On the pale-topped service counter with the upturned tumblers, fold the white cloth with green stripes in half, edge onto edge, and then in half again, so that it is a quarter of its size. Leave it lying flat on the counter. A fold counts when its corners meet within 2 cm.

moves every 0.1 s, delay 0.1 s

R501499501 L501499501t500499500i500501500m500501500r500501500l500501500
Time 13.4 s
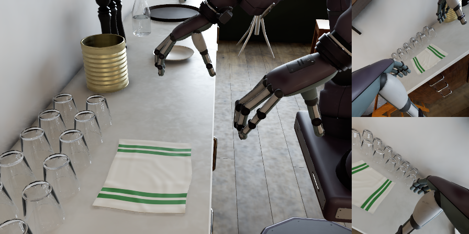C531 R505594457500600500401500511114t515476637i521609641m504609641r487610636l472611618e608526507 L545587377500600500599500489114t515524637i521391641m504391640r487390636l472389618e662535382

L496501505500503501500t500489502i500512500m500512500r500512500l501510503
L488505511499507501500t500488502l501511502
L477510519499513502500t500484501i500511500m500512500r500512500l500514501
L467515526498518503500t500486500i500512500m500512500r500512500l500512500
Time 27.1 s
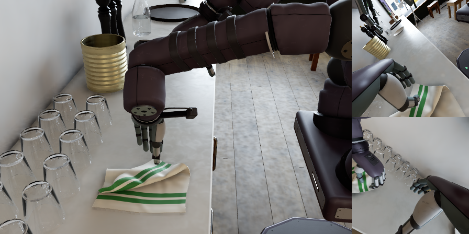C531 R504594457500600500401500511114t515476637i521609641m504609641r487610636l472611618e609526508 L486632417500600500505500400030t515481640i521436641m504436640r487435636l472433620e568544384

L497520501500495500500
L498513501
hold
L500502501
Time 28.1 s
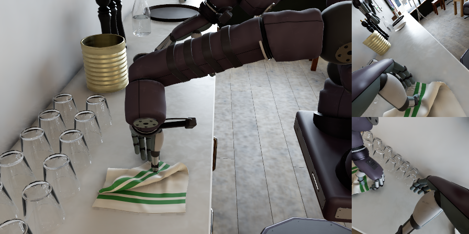C531 R504594457500600500401500511114t515476637i521609641m504609641r487610636l472611618e608526508 L484637417500600500510500400026t515479640i521438641m504438640r487438636l472433620e566545384

L502502497t500496500i500505500m500505500r500504500l500504500
L502502497t500496500i500505500m500505500r500504500l500504500
L502502497t500496500i500505500m500505500r500505500l500504500
L502502497t500496500i500505500m500505500r500505500l500504500
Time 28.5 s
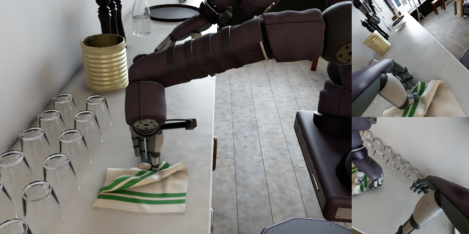C531 R504594457500600500401500511114t515476637i521609641m504609641r487610636l472611618e608526508 L484637416500600500510500401014t515474640i521445641m504445641r487444636l472439620e566545384

L502502496t500496500i500505500m500505500r500505500l500504500
Lt500496500i500505500m500505500r500505500l500504500
L502502496t500496500i500505500m500505500r500505500l500504500
Lt500496500i500505500m500505500r500505500l500504500
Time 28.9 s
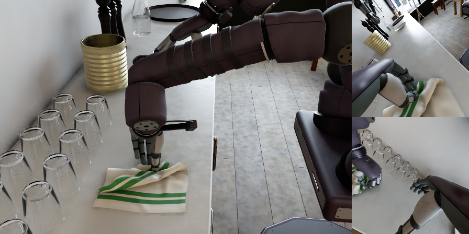C531 R504594457500600500401500511114t515476637i521609641m504609641r487610636l472611618e608526507 L485638415500600500510500401003t515469639i521451640m504451641r487450636l472444620e566545383

L502502497t500496500i500505500m500505500r500505500l500504500
L502502496t500495500i500501500m500505500r500504500l500504500
L502502495t500495499i499503499m501502499l500507500
Lt501490497i499506497m501503498
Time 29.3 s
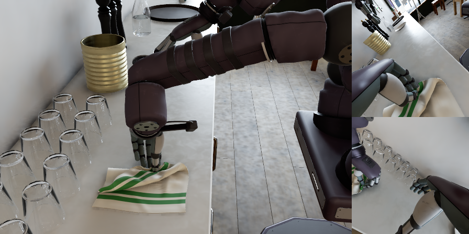C531 R504594457500600500401500511114t515476637i521609641m504609641r487610636l472611618e608526508 L485637414500600501510501400000t515469640i522454641m503455642r487456636l472450620e566545383

L502501497
L502494496499498500500m500504498
L503484493499496500500
L505472489500494500500
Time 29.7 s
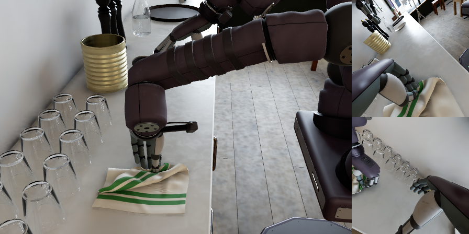C531 R504594457500600500401500511114t515476637i521609641m504609641r487610636l472611618e608526508 L485637413500600500510500401000t515468640i522454641m504455641r487457636l472455620e567545383

L507465486500492500500
L509467481500489500500
L509472478500486500500
L509479478500486500500
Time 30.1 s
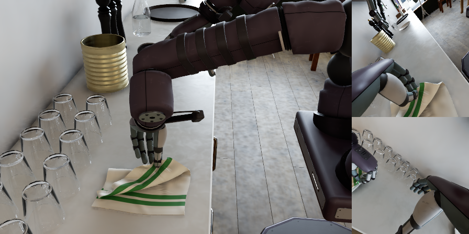C531 R504594457500600500401500511114t515476637i521609641m504609641r487610636l472611618e609526508 L486628409500600500518500402000t515468640i522454641m504455641r487457636l472455620e572541381

L508484482500488500500
L505490488
hold
L502498498
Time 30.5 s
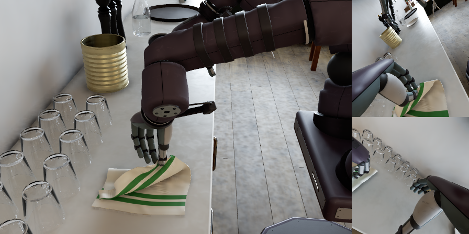C531 R505594457500600500401500511114t515476637i521609641m504609641r487610636l472611618e608526508 L489623402500600500532500405000t515468640i522454641m504456641r487457636l472455620e579538379

hold
hold
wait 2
L503501495499496500500
L505504488499492500500
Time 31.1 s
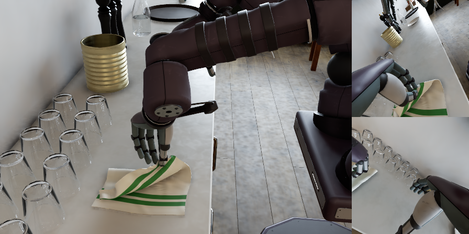C531 R504594457500600500401500511114t515476637i521609641m504609641r487610636l472611618e608526508 L489623402500600500533500405000t515468640i522454641m504456641r487457636l472455620e579537379

L507507480498488499500
L508510475498486499500
L508512475497487499500
L508514478497489499500
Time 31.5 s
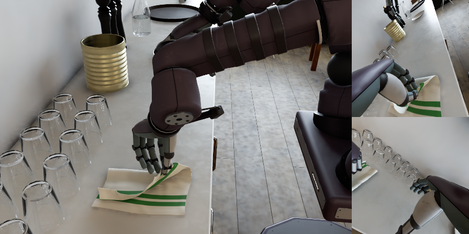C531 R504594457500600500401500511114t515476637i521609641m504609641r487610636l472611618e608526508 L491625395501600498544498410000t515468640i522454641m504456641r487457636l472455620e582536378

L507516482497493499500i499506498
L506519484
L505521487498499499500
L504520489498500499500
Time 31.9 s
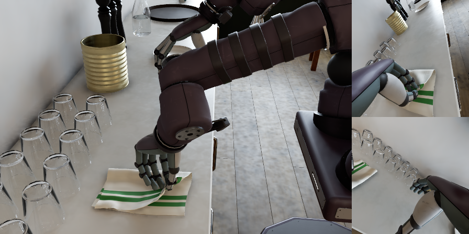C531 R504594457500600500401500511114t515476637i521609641m504609641r487610636l472611618e608526508 L493631389503600496551495414000t515468640i522454641m504456641r487457636l472455620e583536377

L503513493
hold
L502502499
hold
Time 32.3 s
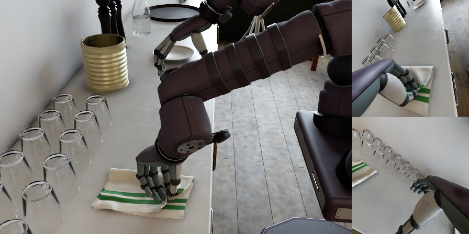C531 R504594457500600500401500511114t515476637i521609641m504609641r487610636l472611618e608526508 L493635387504600494551493414000t515468640i522454641m504456641r487457636l472455620e582537376

hold
hold
L499499497
L498499493
L498499493
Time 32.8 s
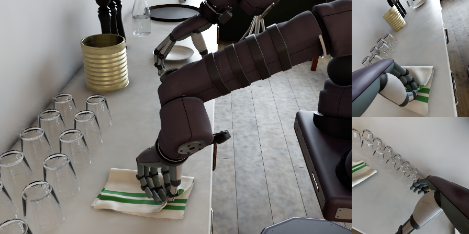C531 R504594457500600500401500511114t515476637i521609641m504609641r487610636l472611618e608526508 L493635386504600494551493414000t515468640i522454641m504456641r487457636l472455620e582537376

hold
hold
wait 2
Lt500496499i499500499m500497500r500495501l500494501
L501498501t500505499i500490499m500487500r499486501l500487501
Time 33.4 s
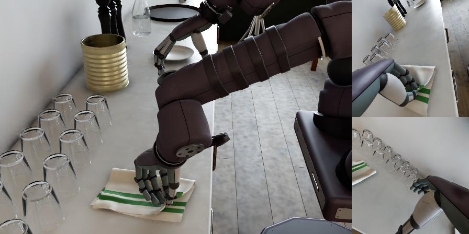C531 R504594457500600500401500511114t515476637i521609641m504609641r487610636l472611618e608526507 L493635384504600494551493414000t515468640i522454641m504456641r487457636l472455620e581538376

Lt500512499i500483499m500486499r500484500l500483500
Lt500513500i500484500m500485500r501489499
Lm500490500r501490500l500492500
Ll500494500
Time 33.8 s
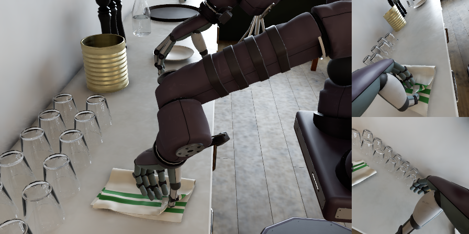C531 R504594457500600500401500511114t515476637i521609641m504609641r487610636l472611618e608526508 L493635385504600494551493414026t515479639i521437641m504439640r487441636l472438621e581538376

hold
hold
L501498500
L501497500
L501496501
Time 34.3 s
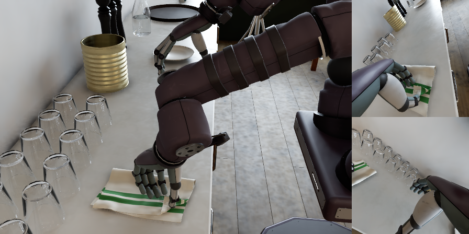C531 R504594457500600500401500511114t515476637i521609641m504609641r487610636l472611618e608526508 L493635384504600494551493414030t515481639i521436641m504435640r487435636l472433621e581538376

L501494501
L501486501
L500479502
L498478508
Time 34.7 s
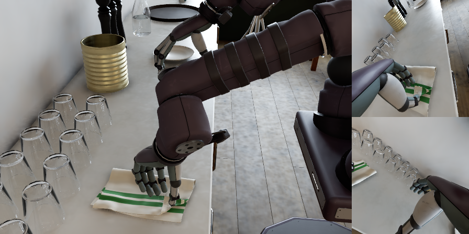C531 R504594457500600500401500511114t515476637i521609641m504609641r487610636l472611618e608526508 L493633384504600494551493414030t515481639i521436641m504435640r487435636l472433621e582537376

L496482513
L497488512
L498493508
hold
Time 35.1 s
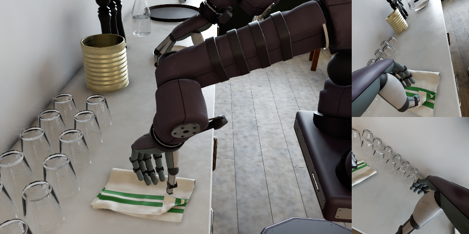C531 R504594457500600500401500511114t515476637i521609641m504609641r487610636l472611618e608526508 L491628387504600494551493414030t515481639i521436641m504435640r487435636l472433621e583536377

hold
L501499501
hold
L502500500t500505500i500495500m500495500r500494500l500494500
L505503498500496500500t500508500i500492500m500492500r500492500l500492500
L509507495500493500500l500493500
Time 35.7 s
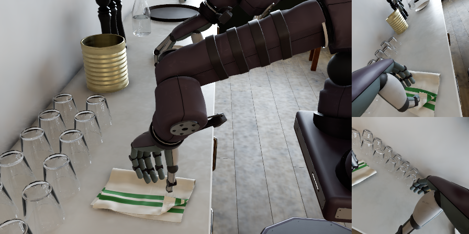C531 R504594457500600500401500511114t515476637i521609641m504609641r487610636l472611618e608526508 L491627388504600494551493414032t515482640i521434641m504434640r487434636l472431621e583536377

L510512493500492500500
L510516493500493500500
L508519494
L506520495
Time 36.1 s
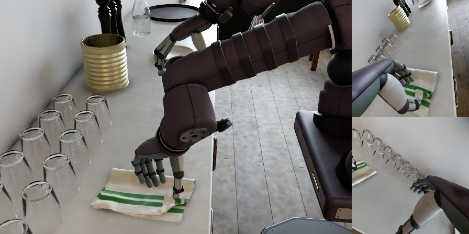C531 R505594457500600500401500511114t515476637i521609641m504609641r487610636l472611618e608526508 L494631386504600495557493418046t515488639i521428641m504428640r487427636l472424621e585535377

L507515493
L509508490
L511500488
L511495487
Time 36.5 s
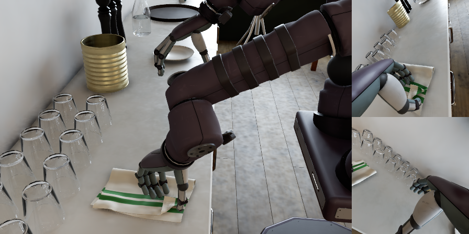C531 R504594457500600500401500511114t515476637i521609641m504609641r487610636l472611618e608526508 L496636384504600495558493419046t515488639i521428641m504427640r487427636l472424621e585536376

L511491488
L511490487
L512489486
L512490484
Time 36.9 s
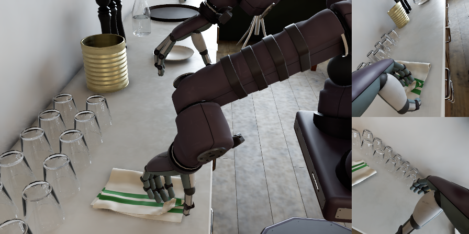C531 R504594457500600500401500511114t515476637i521609641m504609641r487610636l472611618e608526508 L499634380504600495558493419046t515488639i521428641m504427640r487427636l472424621e588535374

L513495484
L512502485
L510511488
L507516491
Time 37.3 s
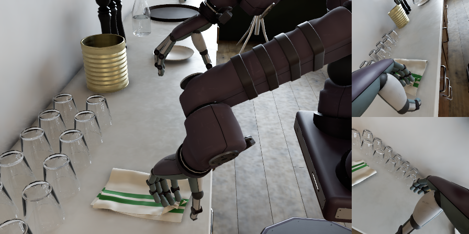C531 R504594457500600500401500511114t515476637i521609641m504609641r487610636l472611618e608526507 L502633374504600495558493419046t515488639i521428641m504427640r487427636l472424621e591534373

L505514495
L503507498
L502493500
L501480501499500500500
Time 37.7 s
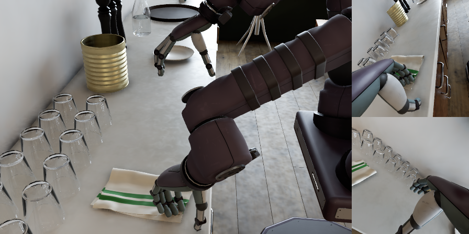C531 R504594457500600500401500511114t515476637i521609641m504609641r487610636l472611618e608526507 L504637372504600495558494419046t515488639i521428641m504428640r487427636l472424621e590535372

L498465505
L494457510499499500500
L490463515500493500500
L487475519500485499500
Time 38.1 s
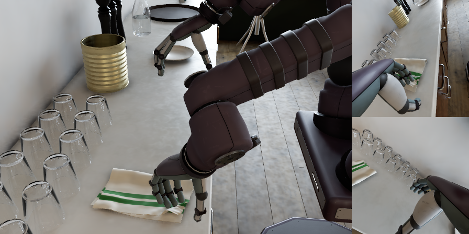C531 R504594457500600500401500511114t515476637i521609641m504609641r487610636l472611618e608526507 L503629373504600494558493419046t515488639i521428641m504428640r487427636l472424621e593533373

L482487524499480499500
L479495529499477499500
L476499533499477500500
L475500534499477500500
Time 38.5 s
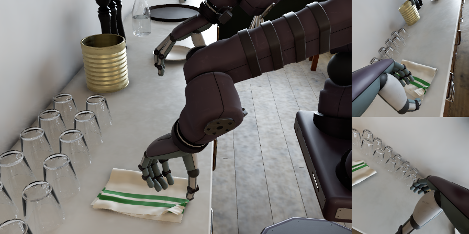C531 R504594457500600500401500511114t515476637i521609641m504609641r487610636l472611618e608526507 L498623379506600495572492431046t515488639i521428641m504427640r487427636l472424621e594532375

L474500534499477500500
L475500535499476500500
L476500534500477500500e485499525
L477500532500478500500e485499528
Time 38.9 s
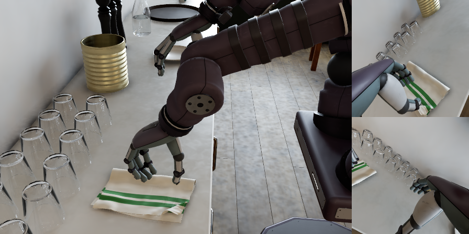C531 R504594457500600500401500511114t515476637i521609641m504609641r487610636l472611618e608526507 L490623390509599495587490451046t515488639i521428641m504427640r487427636l472424621e591531380

L481500527500482500500e486500526
L485499521499486500500e489500521
L491499513499491500500
hold
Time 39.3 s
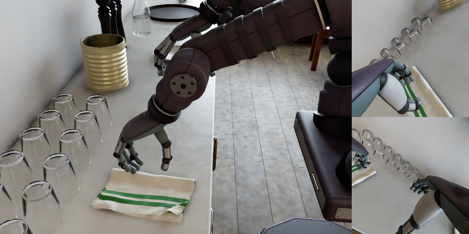C531 R504594457500600500401500511114t515476637i521609641m504609641r487610636l472611618e608526507 L483624399510599497595489471046t515488639i521428641m504427640r487427636l472424621e587531388

hold
hold
hold
hold
L504500497500504500500
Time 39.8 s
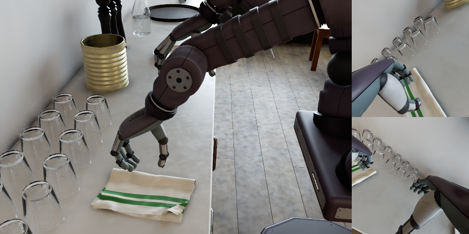C531 R504594457500600500401500511114t515476637i521609641m504609641r487610636l472611618e608526507 L482624400510599497596489475046t515488639i521428641m504427640r487427636l472424621e586531390

L507501492500508501500
L512503485501514501500
L515505481501518501500
L518506478501521501500
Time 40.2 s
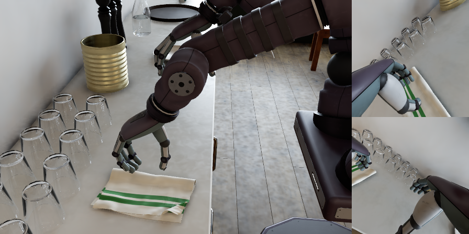C531 R504594457500600500401500511114t515476637i521609641m504609641r487610636l472611618e608526508 L483624398510599497594490468046t515488639i521428641m504427640r487427636l472424621e587531387

L519505477501523501500
L519505476501523501500
L519505475501524501500
L519506475501524501500
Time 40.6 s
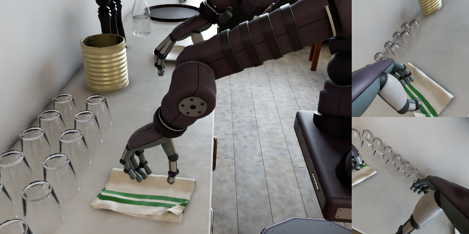C531 R504594457500600500401500511114t515476637i521609641m504609641r487610636l472611618e608526508 L489627391508600495584491447046t515488639i521428641m504427640r487427636l472424621e588532380

L519506476501524501500
L516505480501522501500
L514505483501520501500
L511508486500514501500
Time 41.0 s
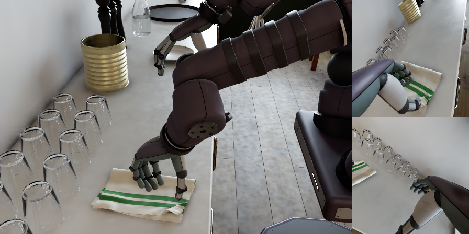C531 R504594457500600500401500511114t515476637i521609641m504609641r487610636l472611618e608526508 L494629383505600495568492427046t515488639i521428641m504428640r487427636l472424621e589534376

L510512488
L509516490500504500500
L508518491
L508514491
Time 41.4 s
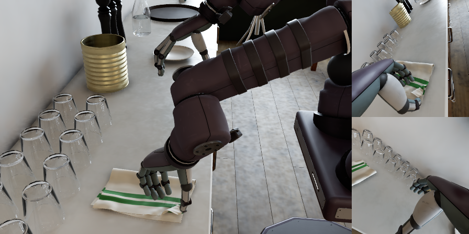C531 R504594457500600500401500511114t515476637i521609641m504609641r487610636l472611618e608526508 L497632379504600494559493419046t515488639i521428641m504427640r487427636l472424621e588535373

L509509490
L510504489
L510501489
L509500490
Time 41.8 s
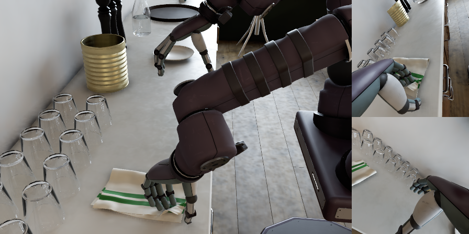C531 R504594457500600500401500511114t515476637i521609641m504609641r487610636l472611618e608526507 L500636375504600494558493419046t515488639i521428641m504427640r487427636l472424621e587536372

L508500491
L507501493
L506501494
L505501496
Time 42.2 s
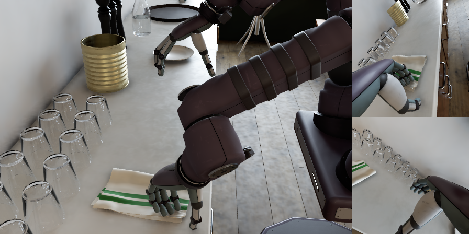C531 R504594457500600500401500511114t515476637i521609641m504609641r487610636l472611618e608526507 L502637372504600494558493419046t515488639i521428641m504427640r487427636l472424621e589536371

L503499497
L502489499
L500477501500499500500
L496466507500496500500
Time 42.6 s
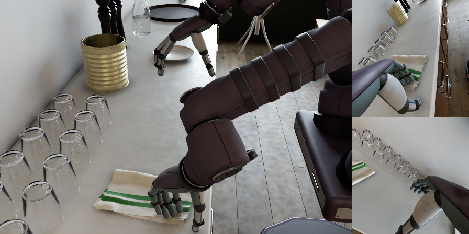C531 R504594457500600500401500511114t515476637i521609641m504609641r487610636l472611618e608526507 L503636371504600495558493419046t515488639i521428641m504427640r487427636l472424621e589535371

L490463515500492500500
L485471522499486500500
L480482526499481499500
L477491531499477499500
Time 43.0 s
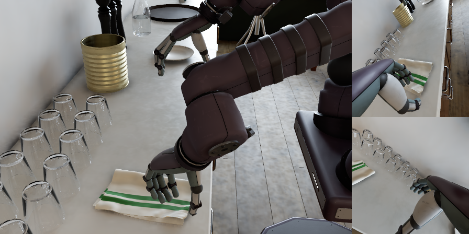C531 R505594457500600500401500511114t515476637i521609641m504609641r487610636l472611618e608526507 L500626374505600495564493423046t515488639i521428641m504427640r487427636l472424621e593533373

L474494533499475499500
L473496535499474500500
L473497536499474500500
L473497536499474500500
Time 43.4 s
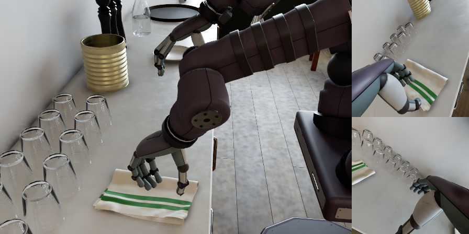C531 R504594457500600500401500511114t515476637i521609641m504609641r487610636l472611618e608526507 L492624384508600495581491442046t515488639i521428641m504427640r487427636l472424621e591532377

L474497535499475500500
L478498530500479500500
L483498524500484500500
L490498515500490500500
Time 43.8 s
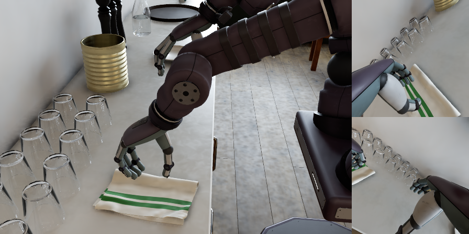C531 R504594457500600500401500511114t515476637i521609641m504609641r487610636l472611618e608526507 L484624394510599497594489466046t515488639i521428641m504427640r487427636l472424621e587532384

hold
hold
hold
hold
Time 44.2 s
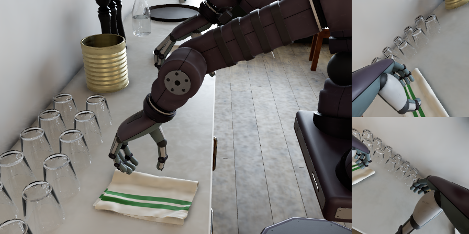C531 R504594457500600500401500511114t515476637i521609641m504609641r487610636l472611618e608526507 L481624398510599498596489475046t515488639i521428641m504427640r487427636l472424621e586532387

hold
L501505493500499503500
L500512486501499506500
L500519481502499508500
L500522481502499509500
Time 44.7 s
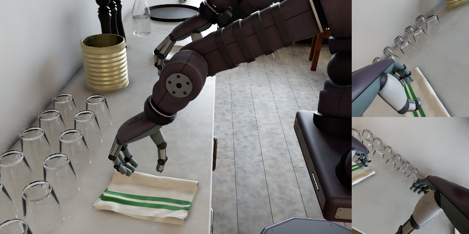C531 R504594457500600500401500511114t515476637i521609641m504609641r487610636l472611618e608526508 L481625396508600498596492475046t515488639i521428641m504427640r487427636l472424621e586532386

L500523486
L501522491501500504500
L501522496
L501519499
